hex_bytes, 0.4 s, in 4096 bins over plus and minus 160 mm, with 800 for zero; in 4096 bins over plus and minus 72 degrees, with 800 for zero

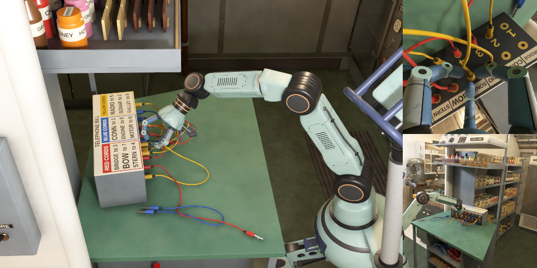R -154 1006 1119, -63 66 -41, -36 -71 -60, 23, tips 0 -19 133, 16 8 132, -19 11 134. Base. Camera 1112, 1 65 76, 100 -2 0

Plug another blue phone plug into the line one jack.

7F28AA65398B7B784CDF58008187FD7EF80880C8287CF7F57FC800800
